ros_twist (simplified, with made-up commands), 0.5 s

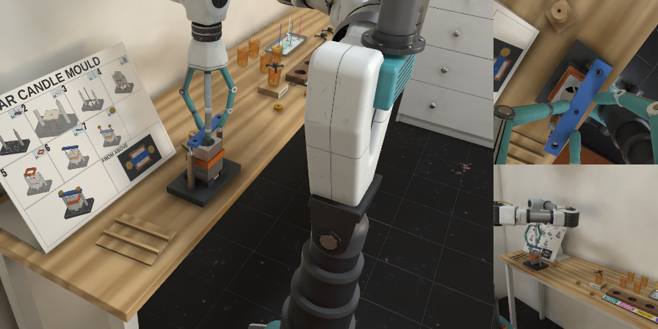R 354 -86 155, -4 2 -100, -100 -9 4, 41, tips 0 -15 200, 29 15 200, -29 16 200. Base. Camera -131 678 718, 36 -72 -59, -87 -49 6

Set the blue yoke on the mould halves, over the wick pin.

twist: {linear: {x: 0.002, y: -0.005, z: -0.017}, angular: {x: 0.22, y: 0.02, z: 0.00}}
gripper: {position: 0.027}
thumb: {thumb_x: 0.000, thumb_y: 0.000, thumb_z: 0.000}
index: {index_x: 0.000, index_y: 0.000, index_z: 0.000}
middle: {middle_x: 0.000, middle_y: 0.000, middle_z: 0.000}
cmd_vel: {linear: {x: 0.000, y: 0.000}, angular: {z: 0.000}}
